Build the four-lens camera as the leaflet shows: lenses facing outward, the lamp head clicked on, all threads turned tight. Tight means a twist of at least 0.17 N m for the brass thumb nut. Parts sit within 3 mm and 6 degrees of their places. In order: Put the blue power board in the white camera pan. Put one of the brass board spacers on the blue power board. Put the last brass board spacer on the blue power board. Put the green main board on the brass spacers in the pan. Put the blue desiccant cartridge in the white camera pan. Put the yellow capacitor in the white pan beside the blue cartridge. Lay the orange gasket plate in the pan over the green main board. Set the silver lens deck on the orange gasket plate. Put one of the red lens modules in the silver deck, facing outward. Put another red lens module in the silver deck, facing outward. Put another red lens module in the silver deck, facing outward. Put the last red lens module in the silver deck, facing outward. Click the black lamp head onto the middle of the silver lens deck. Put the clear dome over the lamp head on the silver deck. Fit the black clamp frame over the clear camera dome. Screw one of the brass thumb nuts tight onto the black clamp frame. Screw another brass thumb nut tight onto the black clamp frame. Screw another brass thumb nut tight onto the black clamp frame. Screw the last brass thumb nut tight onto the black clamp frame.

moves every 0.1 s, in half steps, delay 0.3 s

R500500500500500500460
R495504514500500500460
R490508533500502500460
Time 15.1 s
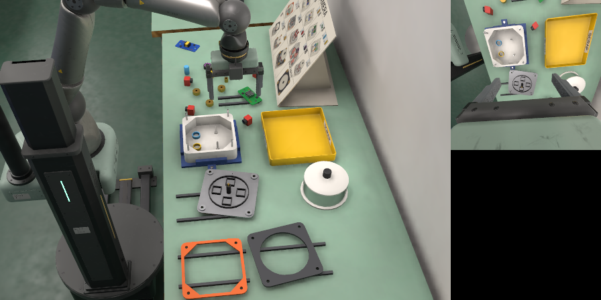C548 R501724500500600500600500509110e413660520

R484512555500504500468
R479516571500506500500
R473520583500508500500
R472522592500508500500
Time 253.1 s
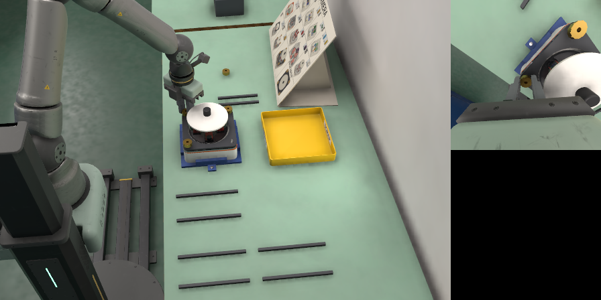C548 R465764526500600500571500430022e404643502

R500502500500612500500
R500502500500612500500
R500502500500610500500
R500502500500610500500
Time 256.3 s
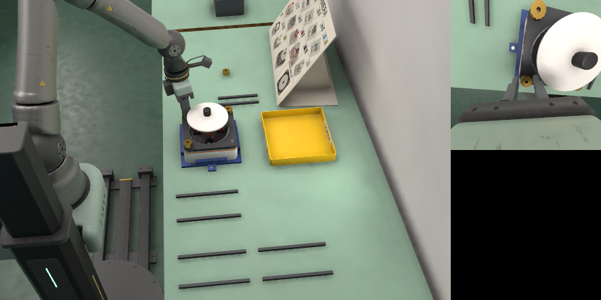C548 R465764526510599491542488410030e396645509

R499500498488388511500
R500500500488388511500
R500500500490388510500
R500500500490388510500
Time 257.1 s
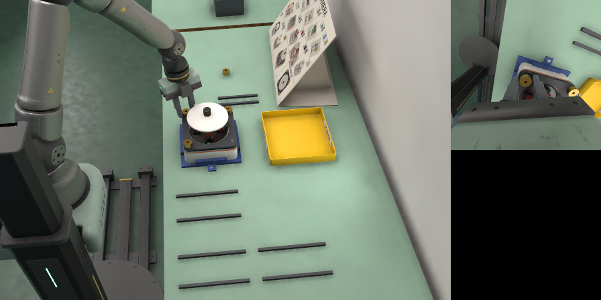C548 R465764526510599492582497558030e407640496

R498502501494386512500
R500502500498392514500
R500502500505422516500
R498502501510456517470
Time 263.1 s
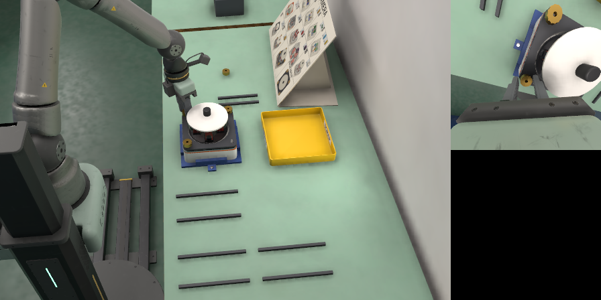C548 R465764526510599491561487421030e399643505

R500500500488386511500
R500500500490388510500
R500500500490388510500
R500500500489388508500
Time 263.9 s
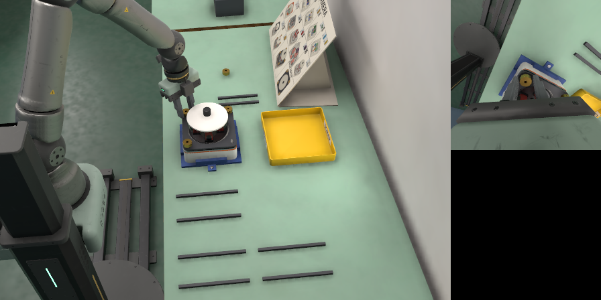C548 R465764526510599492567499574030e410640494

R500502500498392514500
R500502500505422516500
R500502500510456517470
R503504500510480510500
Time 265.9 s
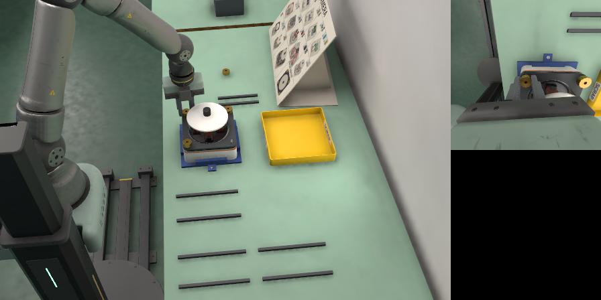C548 R465764526500600500600500508022e412640493

R499502498500614500500
R499502498500614500500
R499502498500612500500
R499502498500612500500
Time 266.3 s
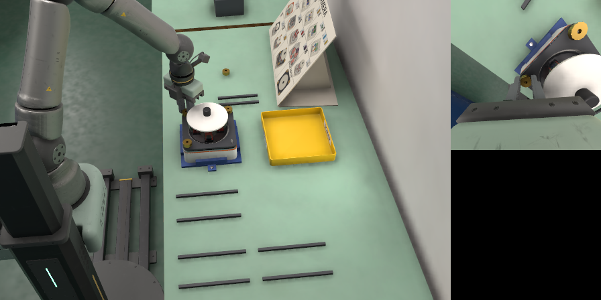C548 R465764526500600500572500430022e407642499

R500502500502616499500
R498502501500614500500
R498502501500612500500
R498502501502612499500e469526541
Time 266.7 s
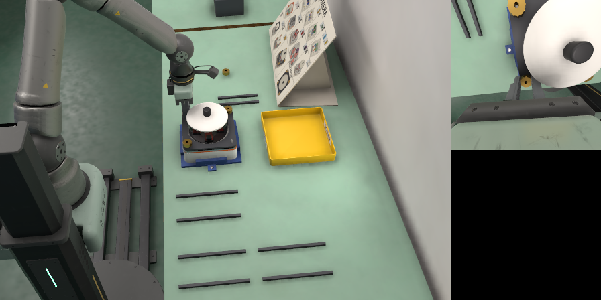C548 R465764526500600500496500400022e402644505

R498502501502612499500
R500502503500612500500
R500502503499612498500
R501502502499612498500
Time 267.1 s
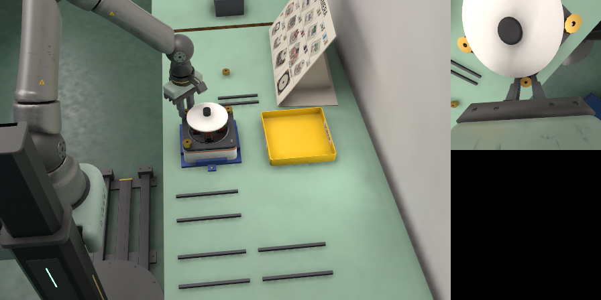C548 R465764526500600500422500437022e396648513

R501502502499604498500
R501500502499566498500
hold
hold
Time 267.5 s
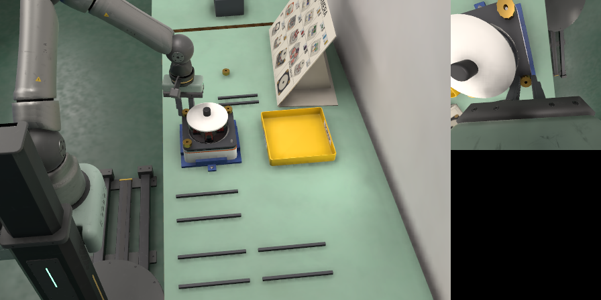C548 R465764526500600500401500516022e390655521

hold
R501500502502500499510
R501500502502500499508
hold
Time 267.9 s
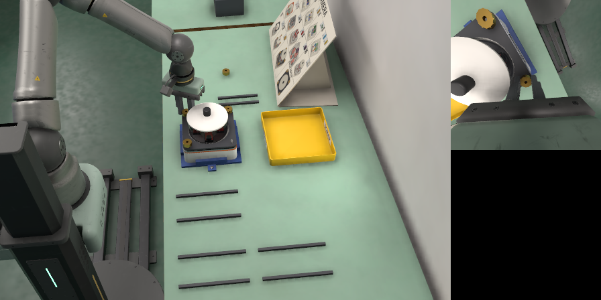C548 R465764526500600499406500534022e388658525

hold
R506500498498492494500
R506498498488476487500
R505496496485448486500
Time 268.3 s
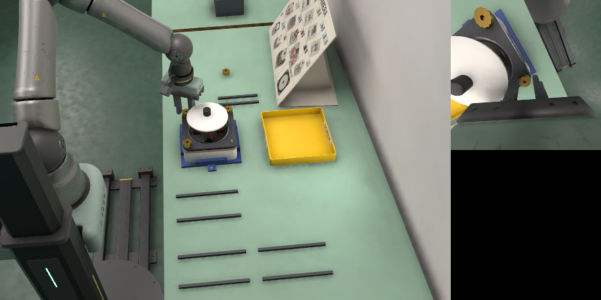C548 R465764526500600499406500534029e388658525

R503496498486418495500
R500500500488400504500
R498500501488394507500e521470469
R500500500489392508500
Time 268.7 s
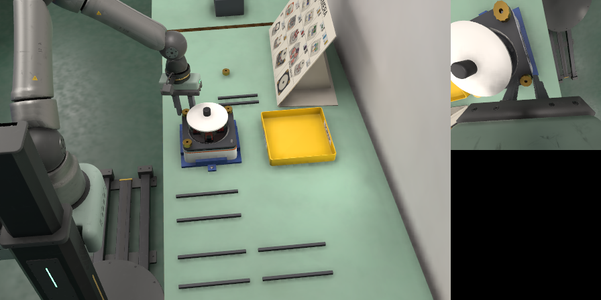C548 R465764526509599493401509506030e384658524

R500500500490394510500
R500500500490394510500
R500498500489394508500
R500500500489394508500
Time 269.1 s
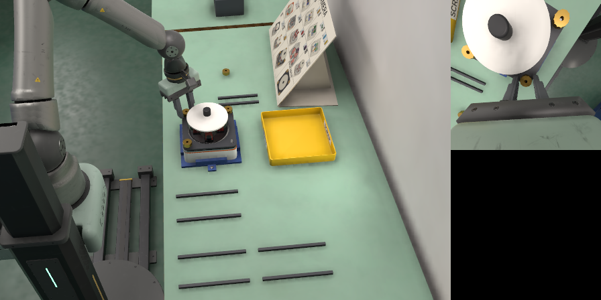C548 R465764526510599492427502431030e389651517

R500500500490394510500
R500500500490394510500
R500500500489396508500
R498500501490394510500
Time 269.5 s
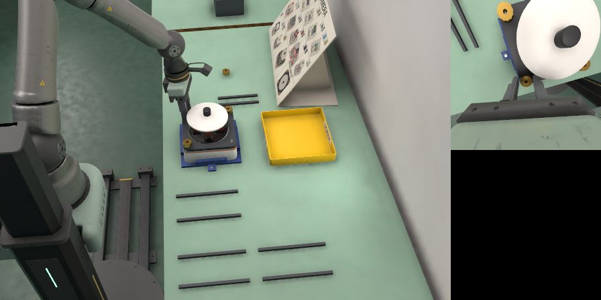C548 R465764526510599492500492400030e396645509

R500502500495394514500
R500502500502412516500
R500502500508442517500
R503502500510468513470
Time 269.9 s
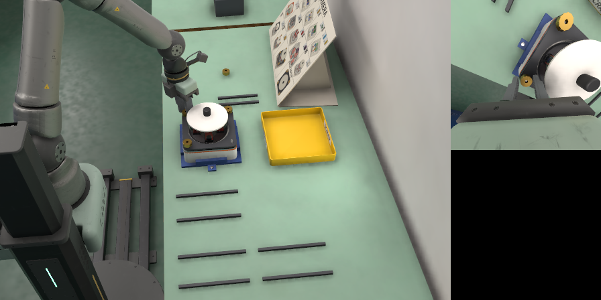C548 R465764526509599492573488433030e402642502

R504502499506488508500
hold
hold
R500502500500528500500e491504512
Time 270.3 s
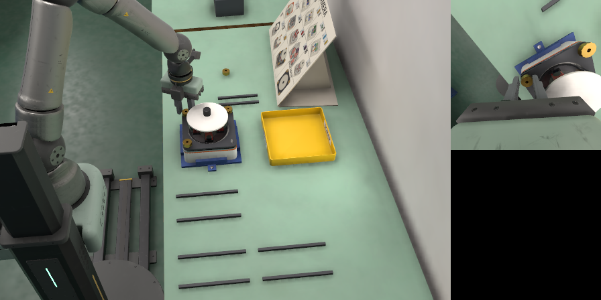C548 R465764526501600499594499466023e410640495

R500504500500572500500
R500504500500604500500
R500502500500614500500
R500502500500616500500
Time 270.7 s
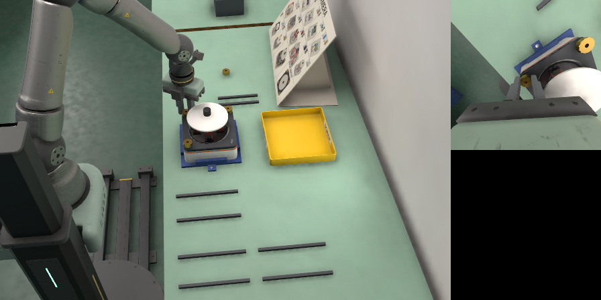C548 R465764526500600500588500452022e410641496

R500502500500614500500
R498502501502616499500
R498502501502614499500e471516537
R498502501502614499500
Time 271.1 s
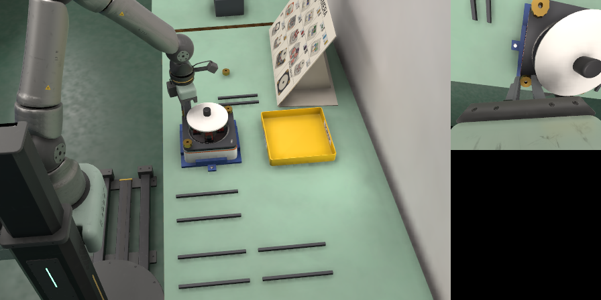C548 R465764526500600499523499403022e405643501

R498502501499614498500
R498502501499614498500
R500502503502612499500
R501502502502604499500
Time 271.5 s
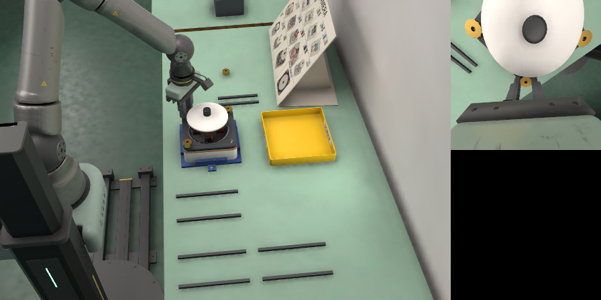C548 R465764526500600500440500420022e400646509

R501502502499592498500
R501502502499580498500
R501502502499570498500
R501502502499552498500
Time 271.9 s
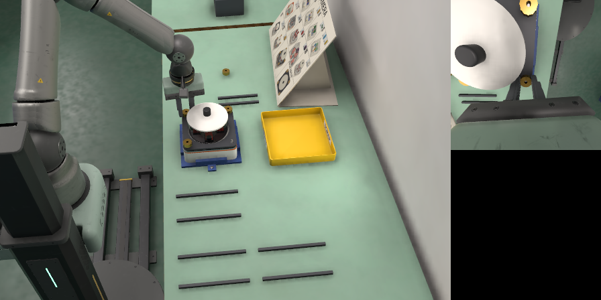C548 R465764526499600500401499488022e394651517

R501502502500526497500
R501502502502508499500
hold
hold
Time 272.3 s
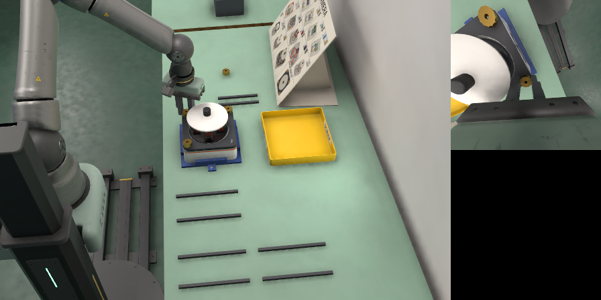C548 R465764526500600499405500532022e390656522

R501502502502518499500
R501502502502532499500e491514514
R501502502502524499500
R501502502502510499500
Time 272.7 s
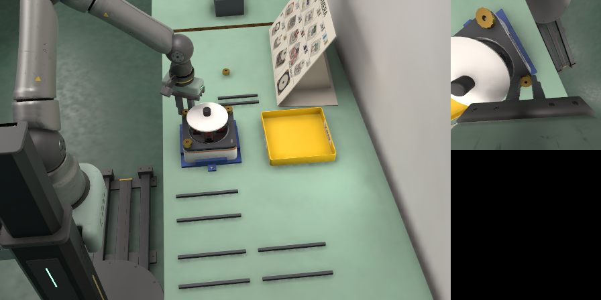C548 R465764526500600499406500535022e390656522

hold
hold
R501502502502502499510
R501502502500502500508
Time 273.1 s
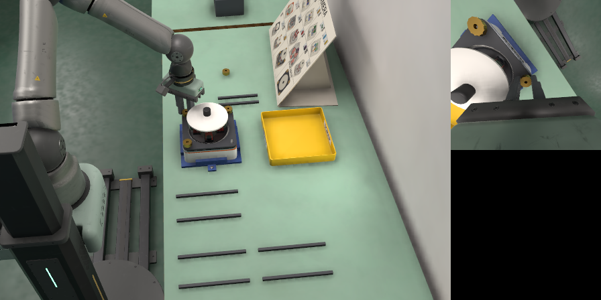C548 R465764526500600499412500548022e389658524

hold
R506500498502500499500
R503498498499498496500
R503496498494498492500
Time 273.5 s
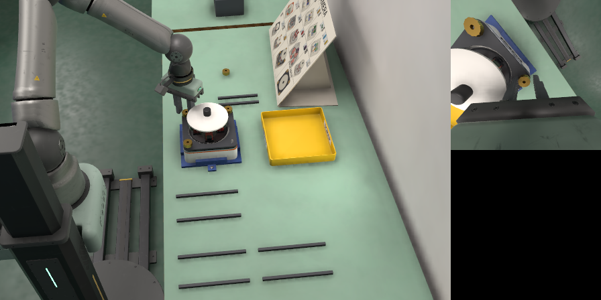C548 R465765526500600499413500549030e388658524

R503492498492500489500
R503492498489500486500
R502494499490498490500
hold
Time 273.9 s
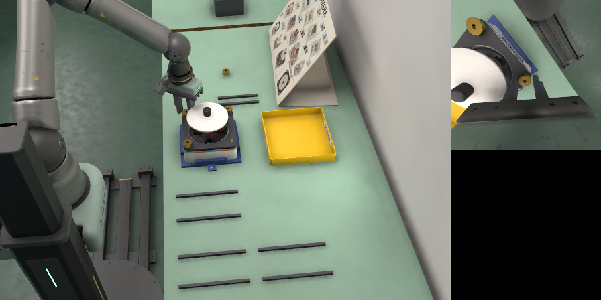C548 R465764526504600497413505548030e386658525

R502500499499500498500
hold
R500500500
R498488501
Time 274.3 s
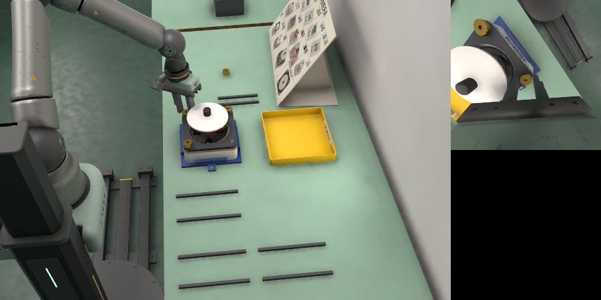C548 R465763526510599492413512547030e381660527

R497468502
R496448508500496500500
R498432514498488501500
R511440534498470504500
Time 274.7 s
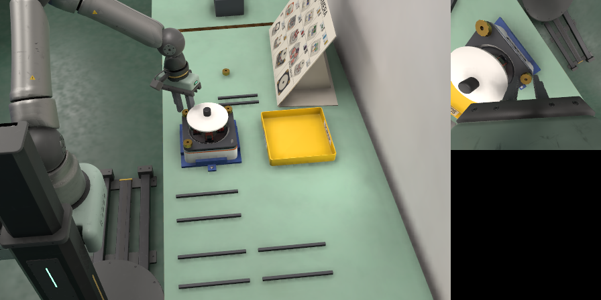C548 R465761526510599492413513548030e380660526

R528468564496446508500
R537494579494428509512
R536508578496422508500
R531512571497420510500
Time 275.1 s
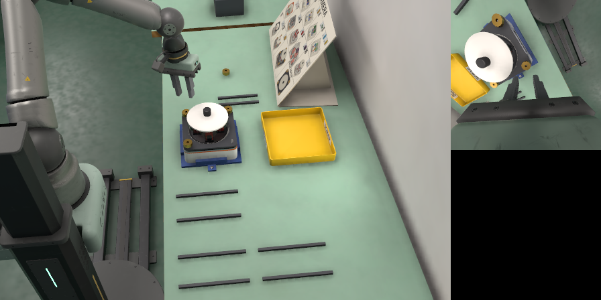C548 R466749532510599492406512532030e378655522

R531514567497420510500
R529514565498420507500e548520511
R529512561499420506500e546522511
R527512559500422507500e547520509
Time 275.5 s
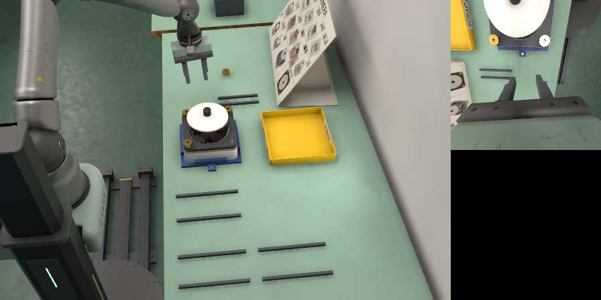C548 R474750549507600493404505473042e390657523

R527512559500422507500
R527512562499420506500
R528512564499420506500
R530514563501420504500
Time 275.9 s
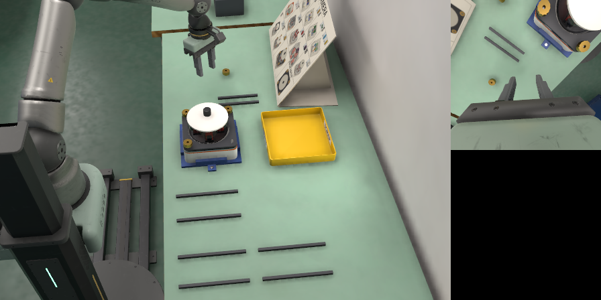C548 R480753563505600496437500422042e401662526

R531518564502420506500
R531524567502420506500
R533534570502424503500
R529542561502432503500
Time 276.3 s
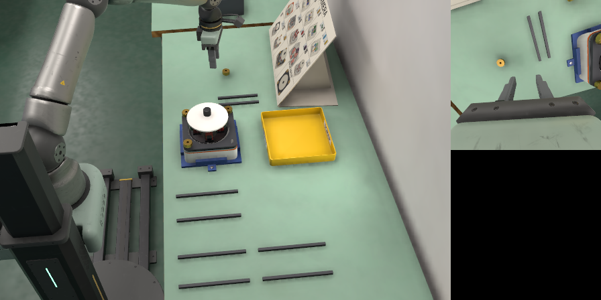C548 R486756577503600497494498400042e412668528

R521550544502446503500
R512548526503466500500
R504538512502484499500
R500524503500494500500
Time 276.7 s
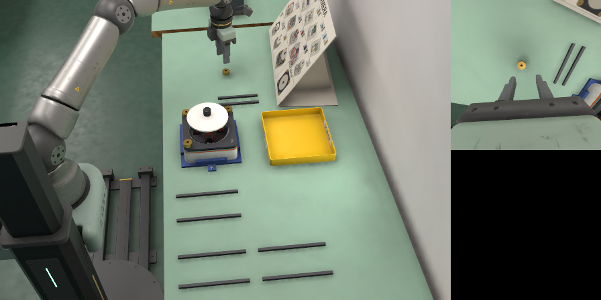C548 R493764591500600499547499412042e426683532

R500512500
hold
R500500500
hold
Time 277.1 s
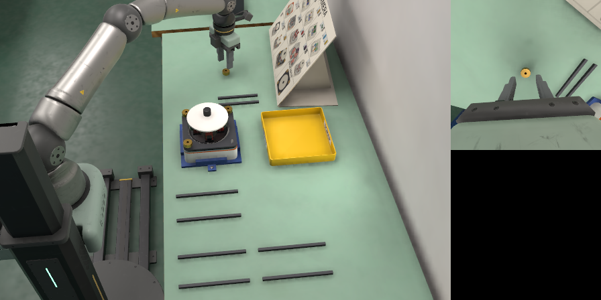C548 R493771593500600499557500418042e430690533

hold
R500516500
R501530502
R501538502
R501536502502500499500
R500530500
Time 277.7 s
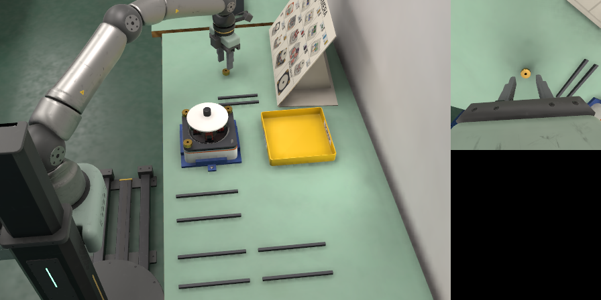C548 R493772593500600500557500418042e430691533

R500520500
hold
hold
R499500498500500500460
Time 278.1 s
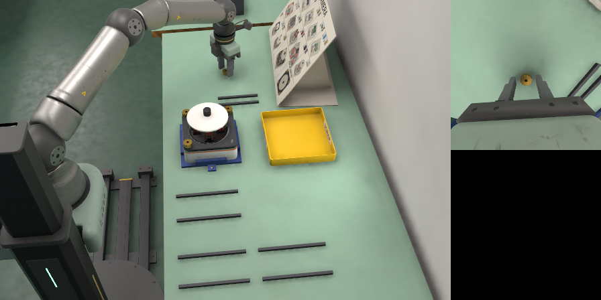C548 R494780593500600500557500418042e430694534

R499500498500500500460
R500500500500500500466
hold
hold
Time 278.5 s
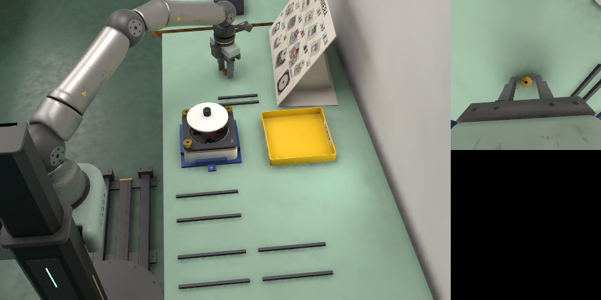C548 R494781593500600500557500418034e431695534

hold
R502478499500496500500
R501454494500490500500
R502438479500480500500e488454487
R501434459500466500500
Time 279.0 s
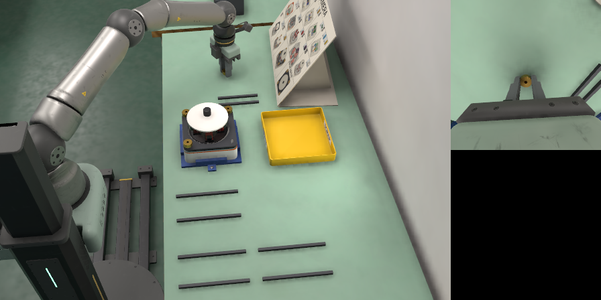C548 R494781593500600500557500418022e431695534

R503436438498454501500
R503442420498444501500
R504452409500436500500
R502458403500430500500
